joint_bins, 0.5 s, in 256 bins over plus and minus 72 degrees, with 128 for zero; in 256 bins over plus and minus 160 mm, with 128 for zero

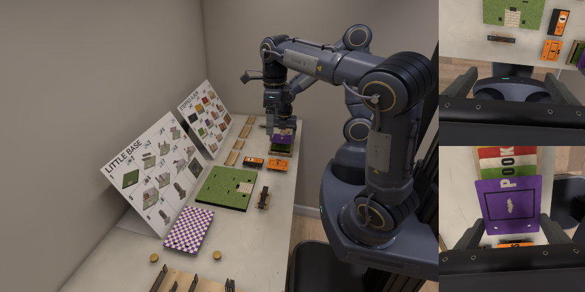R joints 10 10 9 122 -28 51 108, 355 -254 74, 0 0 -100, -100 2 0, 89. L joints -40 18 1 80 -15 95 41, 376 43 311, 0 0 -100, 0 -100 0, 110. Torso joints 454. Camera 311 746 667, 29 -80 -53, -95 -30 -7

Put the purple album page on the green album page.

128 133 126 130 125 122 131 194 128 128 128 128 128 128 128 255 128
